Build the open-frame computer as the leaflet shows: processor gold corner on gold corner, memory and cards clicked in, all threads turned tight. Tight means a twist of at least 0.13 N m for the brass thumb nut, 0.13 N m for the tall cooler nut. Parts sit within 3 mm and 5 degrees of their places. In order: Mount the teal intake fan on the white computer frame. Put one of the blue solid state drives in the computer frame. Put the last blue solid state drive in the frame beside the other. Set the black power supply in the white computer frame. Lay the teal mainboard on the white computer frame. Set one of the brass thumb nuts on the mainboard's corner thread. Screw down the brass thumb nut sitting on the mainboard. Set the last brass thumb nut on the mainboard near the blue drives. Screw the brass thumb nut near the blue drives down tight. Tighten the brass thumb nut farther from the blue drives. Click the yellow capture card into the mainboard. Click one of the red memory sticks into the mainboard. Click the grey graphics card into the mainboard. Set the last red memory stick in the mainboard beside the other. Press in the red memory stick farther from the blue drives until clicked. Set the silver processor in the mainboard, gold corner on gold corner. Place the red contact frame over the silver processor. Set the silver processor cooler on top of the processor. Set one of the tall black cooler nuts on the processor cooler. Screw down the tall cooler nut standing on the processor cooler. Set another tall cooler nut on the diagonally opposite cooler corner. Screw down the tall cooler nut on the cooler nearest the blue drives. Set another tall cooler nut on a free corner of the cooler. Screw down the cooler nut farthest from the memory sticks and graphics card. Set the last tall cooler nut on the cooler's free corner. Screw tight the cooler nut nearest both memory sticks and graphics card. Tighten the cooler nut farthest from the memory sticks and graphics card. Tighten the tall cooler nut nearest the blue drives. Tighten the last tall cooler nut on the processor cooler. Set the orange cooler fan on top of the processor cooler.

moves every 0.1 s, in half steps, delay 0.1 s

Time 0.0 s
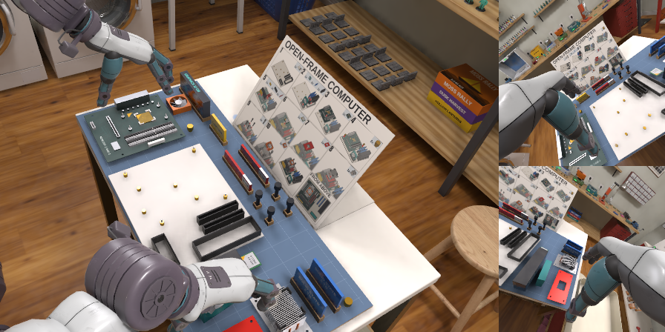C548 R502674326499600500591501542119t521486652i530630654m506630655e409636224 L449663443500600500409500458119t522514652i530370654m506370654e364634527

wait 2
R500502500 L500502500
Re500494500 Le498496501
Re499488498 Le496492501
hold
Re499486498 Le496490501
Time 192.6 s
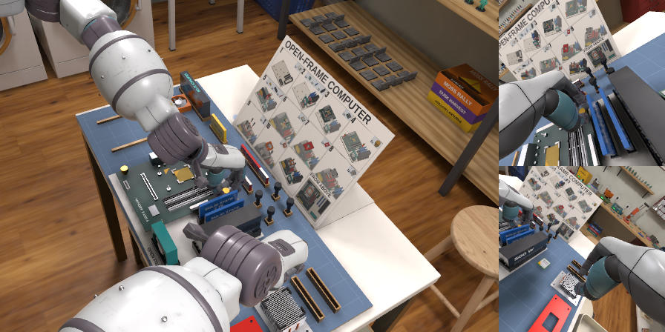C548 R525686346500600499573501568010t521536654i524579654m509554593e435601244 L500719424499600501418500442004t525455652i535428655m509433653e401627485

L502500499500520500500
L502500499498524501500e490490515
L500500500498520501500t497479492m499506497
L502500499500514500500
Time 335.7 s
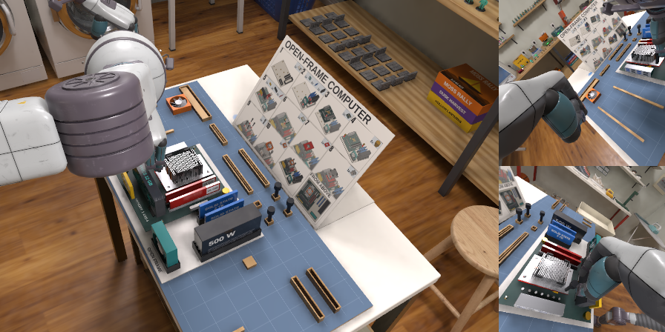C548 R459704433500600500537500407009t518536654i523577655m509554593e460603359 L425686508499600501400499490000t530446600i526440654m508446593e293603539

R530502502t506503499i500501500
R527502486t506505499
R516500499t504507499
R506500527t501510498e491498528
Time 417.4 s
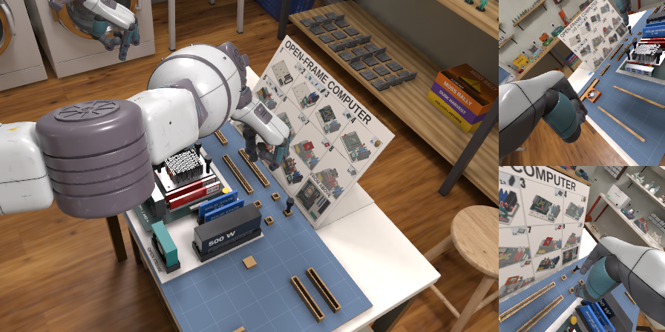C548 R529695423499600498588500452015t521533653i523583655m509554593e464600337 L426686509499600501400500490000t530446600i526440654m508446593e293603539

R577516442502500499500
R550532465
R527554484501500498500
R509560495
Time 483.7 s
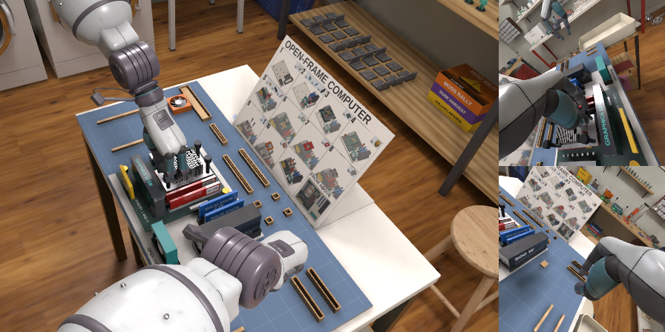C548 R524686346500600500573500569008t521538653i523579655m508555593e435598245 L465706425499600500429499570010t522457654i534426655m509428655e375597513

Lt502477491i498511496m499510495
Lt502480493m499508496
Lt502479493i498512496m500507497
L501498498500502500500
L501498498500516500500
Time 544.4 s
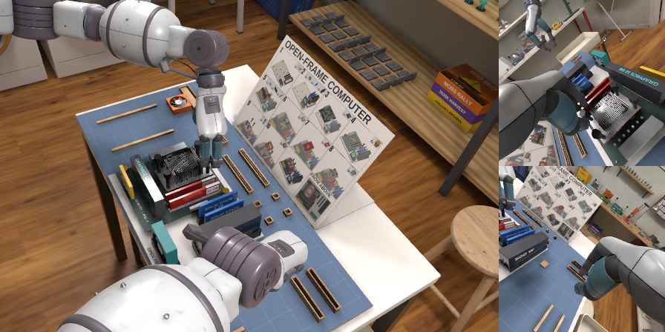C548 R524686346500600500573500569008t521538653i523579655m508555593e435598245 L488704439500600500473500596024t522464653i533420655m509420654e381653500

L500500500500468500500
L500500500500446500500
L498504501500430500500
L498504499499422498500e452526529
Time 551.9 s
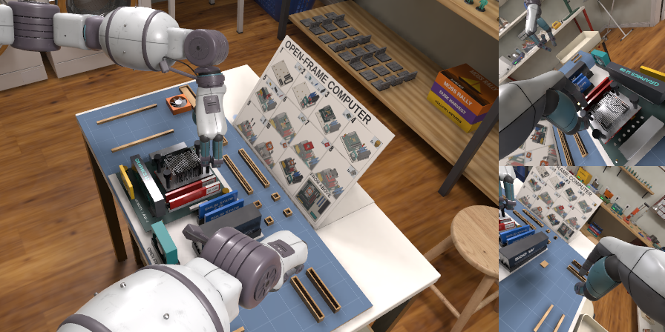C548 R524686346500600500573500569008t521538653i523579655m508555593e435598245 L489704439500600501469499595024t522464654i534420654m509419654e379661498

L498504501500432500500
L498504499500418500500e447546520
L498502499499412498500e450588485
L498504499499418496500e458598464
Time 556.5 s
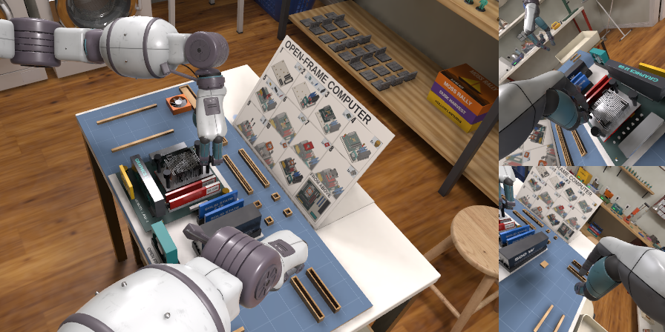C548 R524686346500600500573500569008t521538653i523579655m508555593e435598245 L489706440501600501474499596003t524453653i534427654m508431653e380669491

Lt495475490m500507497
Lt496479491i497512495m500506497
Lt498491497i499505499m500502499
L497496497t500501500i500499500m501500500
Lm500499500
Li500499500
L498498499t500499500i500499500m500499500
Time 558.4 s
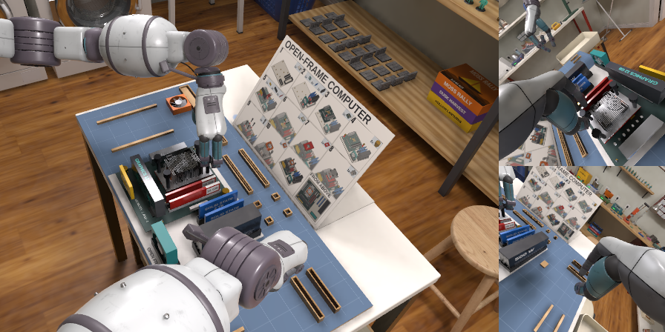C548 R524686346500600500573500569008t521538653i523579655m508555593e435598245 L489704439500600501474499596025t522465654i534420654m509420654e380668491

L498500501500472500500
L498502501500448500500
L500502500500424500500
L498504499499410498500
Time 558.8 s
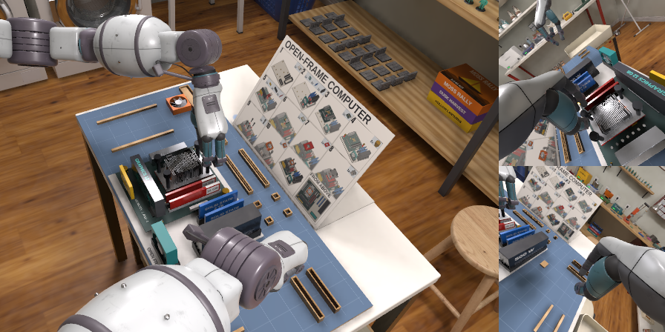C548 R524686346500600500573500569008t521538653i523579655m508555593e435598245 L489704439500600501454499589025t522465654i534420654m509420654e376671494

L498502499499410496500
L498504499499426496500
L499502498499448498500
L500502500500472500500
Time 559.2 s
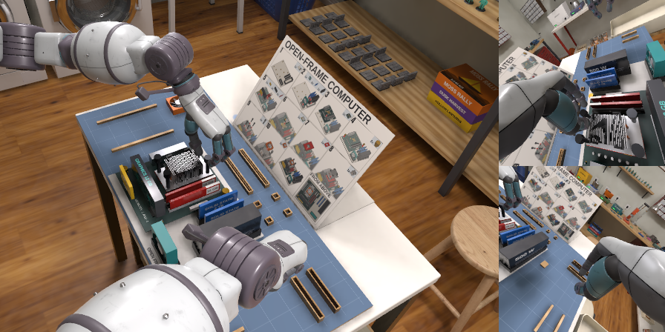C548 R524686346500600500573500569008t521538653i523579655m508555593e435598245 L488704439500600500409500542025t522465654i534420654m509420654e366678497

L500502500502490499500
hold
hold
L499502498500498500500t499496499i500501500m500502500
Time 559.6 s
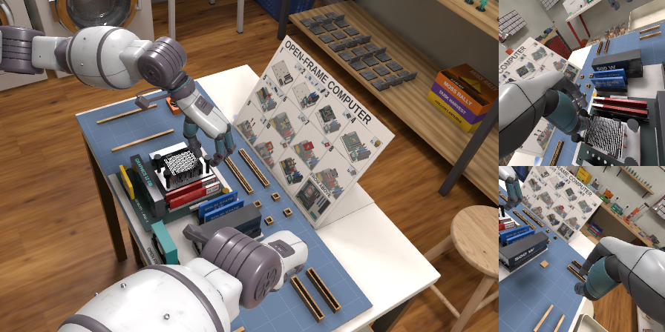C548 R524686346500600500573500569008t521538653i523579655m508555593e435598245 L488705439500600501406500534025t522465654i534420654m509420654e366679496

L499506498t499494499i500503500m500505500
Lt500494500
Li500503500m500505500
Lt500497500i500504500m500505500
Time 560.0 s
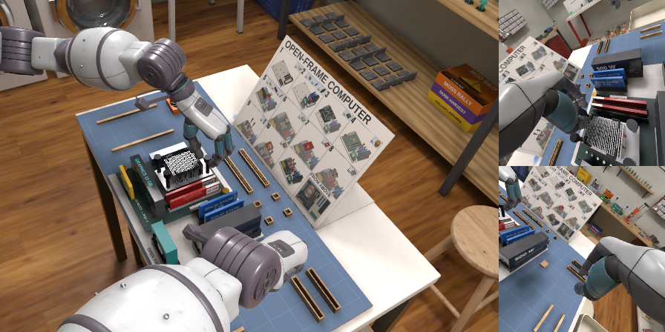C548 R524686346500600500573500569008t521538653i523579655m508555593e435598245 L488705439500600501406500533017t521460653i534422654m509424654e366679496

Lt500496500m500505500
Lt500496500i500504500m501500500
Lt500501500i500504500
Lt500499499i500499500m500501499
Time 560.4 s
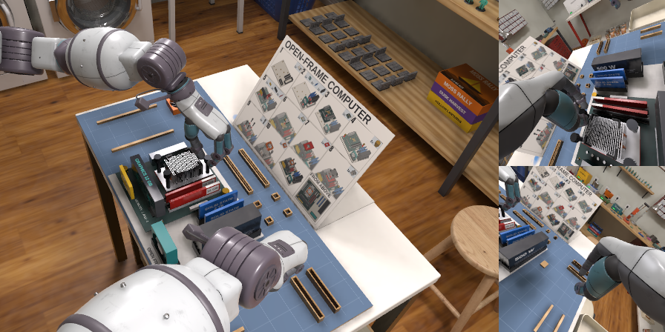C548 R524686346500600500573500569008t521538653i523579655m508555593e435598245 L488705439500600501406500533011t522457653i534427655m510426655e366679496

Lt501489497i499503499m499507498
Lt502480493i498507497m499511495
L500500500500502500500t502479493i498509497m499511495
L500500500500516500500
L500498500500532500500m499510496
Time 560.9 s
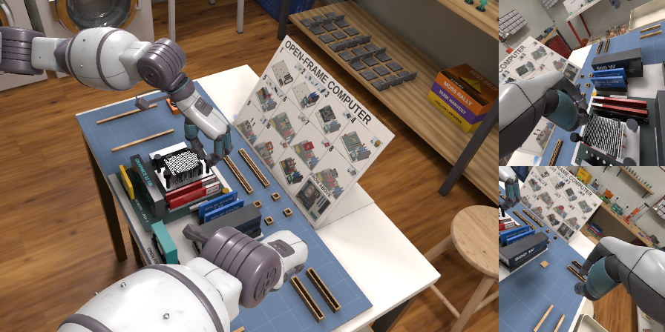C548 R524686346500600500573500569008t521538653i523579655m508555593e435598245 L488706439500600501406500535007t522455653i533427654m509428654e366679496

L501498502500540500500
L501500502498540501500m500509496
L500498500498538501500t500479492i499510496m500509496
L502498499500536500500t499476491i498512496m500510495
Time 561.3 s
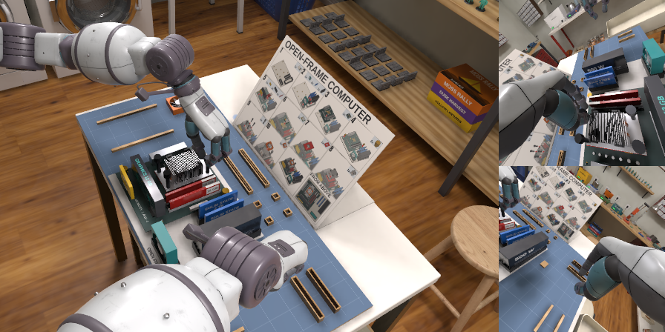C548 R524686346500600500573500569008t521538653i523579655m508555593e435598245 L488706440500600501418500557006t524454653i533426654m508430654e367676497

L501498498500534500500t497482494i499510497m500507497
L499498498501534502500t497480492i498511496m500508496
L499498498501534502500t496477491i498513496m500509496
L499498498500532500500t496475490i497514495m500510495
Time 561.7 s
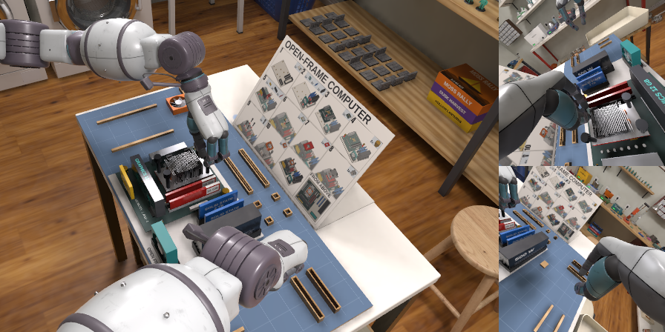C548 R524686346500600500573500569008t521538653i523579655m508555593e435598245 L488706440500600501435500576005t526453653i534426654m508431654e371674496

L499498498500530500500
L499498496501530502500
L499498496501528502500t493476489i497515494
L499498496500528500500
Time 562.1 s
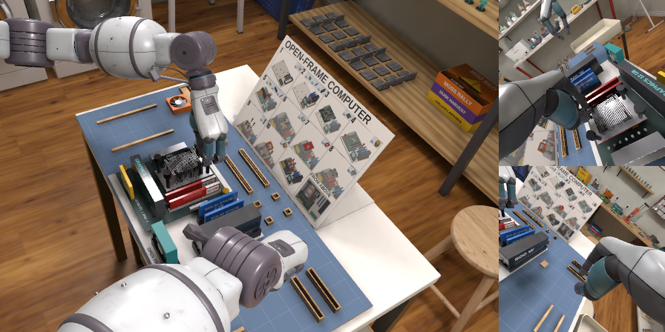C548 R524686346500600500573500569008t521538653i523579655m508555593e435598245 L489706440501600501453500588003t528452653i534426655m509432653e375671494

L497498497500526500500e521482492
L497498497501524502500
L497496497501516502500t491477490m500507496
hold
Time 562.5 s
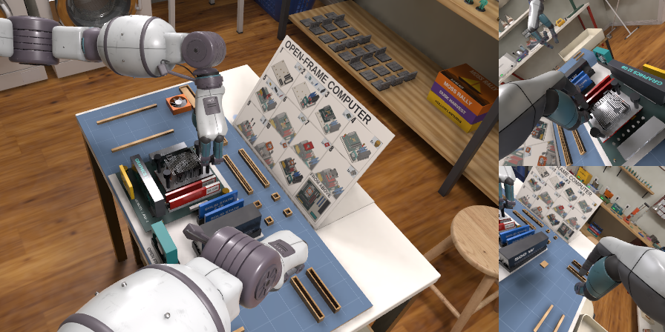C548 R525686346500600500573500568008t521538653i523579655m508555593e435598245 L489706440501600501472500596003t528452652i534426654m509433653e380668492

hold
Lt490477490
L498498499500500500500
Lt489477490m500507497
hold
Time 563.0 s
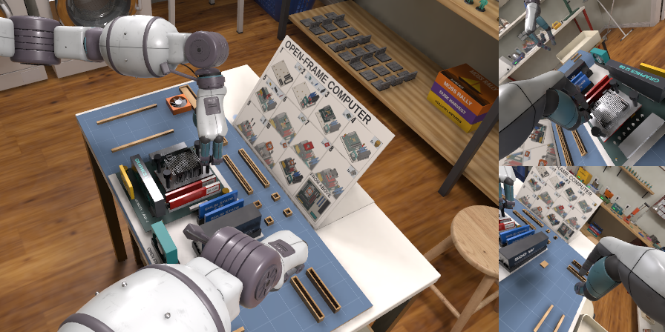C548 R524686346500600500573500569008t521538653i523579655m508555593e435598245 L489706440501600500473500596003t528452652i534426654m509432653e380668492

hold
L500500500500500500500t488477490
hold
Lt487477490m500506497
hold
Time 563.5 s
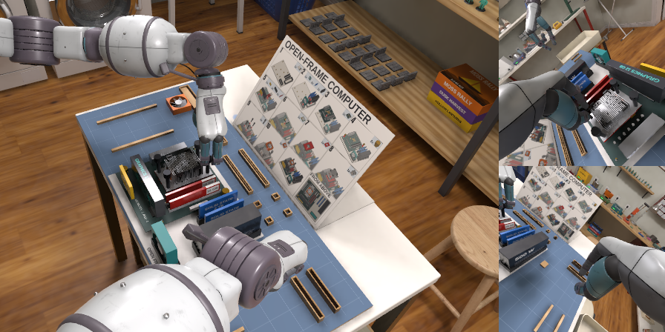C548 R524686346500600500573500569008t521538653i523579655m508555593e435598245 L489706440501600500472500596003t526453652i534426654m509432653e380668492

Lt491478491i497514495
L498498499t504491497i498507498m500503499
L495496497t510504502i500499500m500499500
Lt510505502m500498501
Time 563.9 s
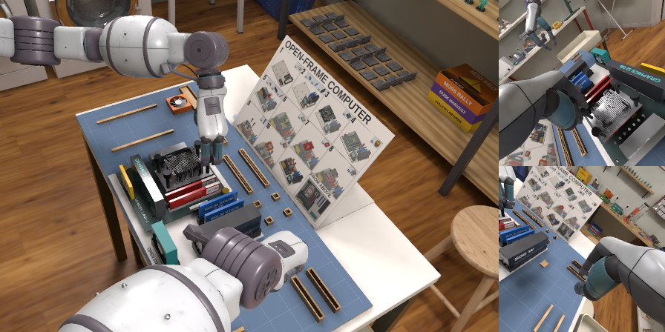C548 R525686346500600500573500568008t521538653i523579655m508555593e435598245 L489706440501600500472500596000t512450650i535426654m509433653e380668492

Lt510505502i500499500m500497501
Lt510502501i500499500
L495498497t508501500i500499500m500497500
Lt506505500i499495500m500493500
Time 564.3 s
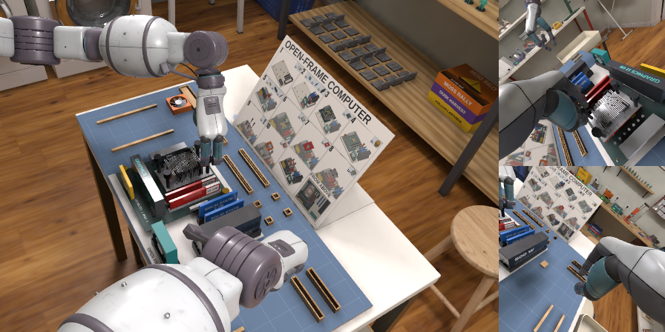C548 R524686346500600500573500569008t521538653i523579655m508555593e435598245 L489705440501600500472500596009t522456653i535424655m508431654e380668492

Lt501508500i499494500m500488500
L498500501501500502500t498508500m501488500
Lt496504500i500499500m501494500
L500500500i500501500m501500500
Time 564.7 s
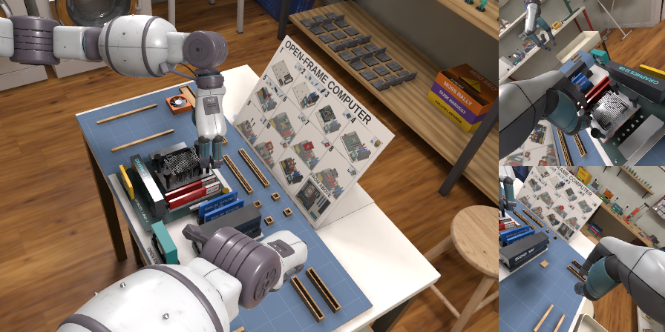C548 R524686346500600500573500569008t521538653i523579655m508555593e435598245 L489705440500600501473500596026t525464653i534418654m509418654e380668492

L500500500i500502500
L500496500
L499494498
L499494498
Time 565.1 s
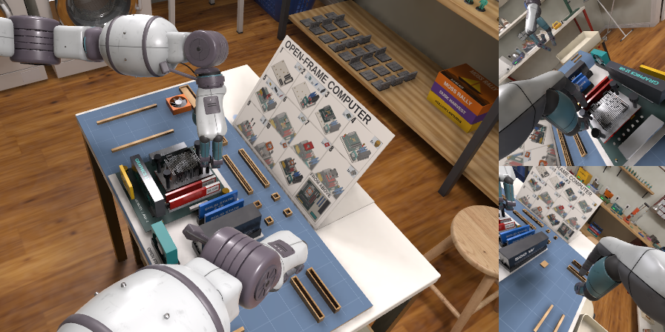C548 R524686346500600500573500569008t521538653i523579655m508555593e435598245 L489704440500600501473499596024t522464653i534420654m510419654e380668492

L499494498t499500500
L500496500500490500500
L500498500500476500500
L500502500500452500500
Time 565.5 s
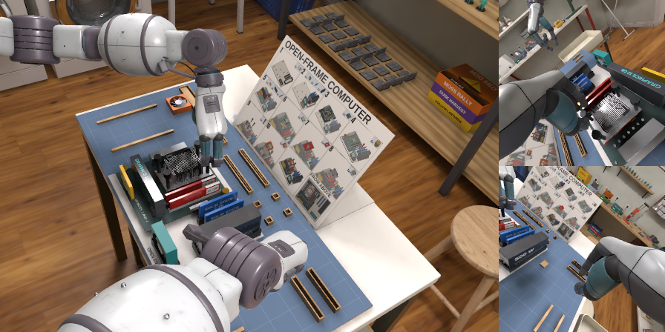C548 R524686346500600500573500569008t521538653i523579655m508555593e435598245 L489704439500600501468499595024t522464653i534420654m510419654e380668492

L500502500499428498500
L498502501499414498500
L498502499499412498500
L498502499499422498500
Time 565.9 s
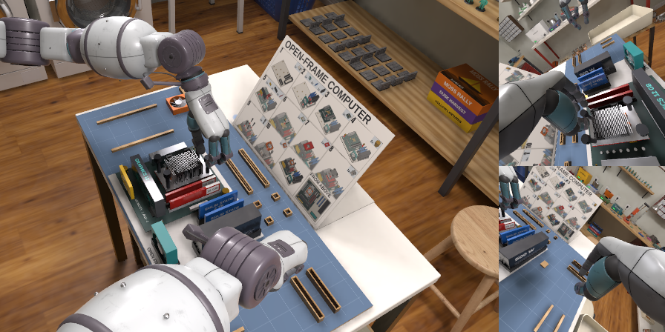C548 R524686346500600500573500569008t521538653i523579655m508555593e435598245 L488704440499600501424499565024t521464653i534420654m510419654e371673497

L499502498499442496500
L500502500499466498500
L500500500501486498500
L500500500502496499500
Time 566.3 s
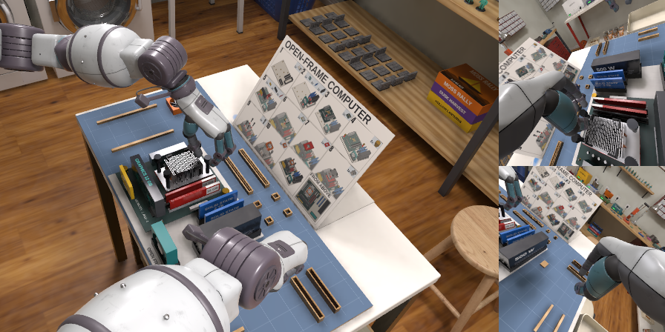C548 R524686346500600500573500569008t521538653i523579655m508555593e435598245 L488704439500600500406500534024t521464653i534420654m510419654e366678497

hold
hold
L500506500t500498500i500503500m499503500
L501508502501500502500t500497500i500505500m499504500
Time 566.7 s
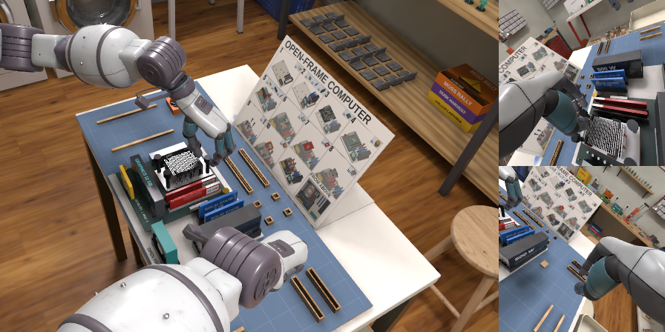C548 R524686346500600500573500569008t521538653i523579655m508555593e435598245 L488705439500600501406500533023t521464653i534421654m509420654e366678497

L501508502m500504500
Lt500497500i500505500m500504500
Li500505500m500504500
Lt500497501i499500500m500504501
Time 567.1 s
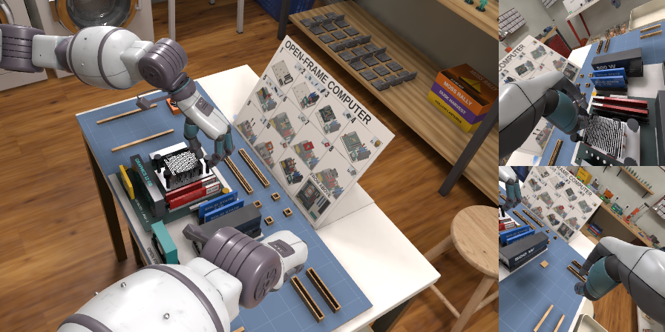C548 R524686346500600500573500569008t521538653i523579655m508555593e435598245 L488706439499600501406499533015t522460653i534426655m509425654e366678497

Lt500497501i499499500m500504501
Lt500496500m500505500
Lt500495500m500500499
Lt500494500
Lt500494498i500504499m500504498
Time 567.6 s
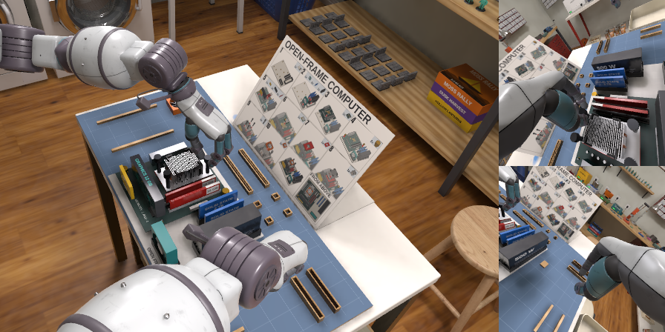C548 R524686346500600500573500569008t521538653i523579655m508555593e435598245 L488706440499600501406499533010t522456654i533424655m509427654e366678497

L500500500500502500500t501485495i499510497m499510497
L500500500500516500500t502481492i498512496m499513495
L500498500500532500500m499510496
L500498500500540500500t502481493i498512496
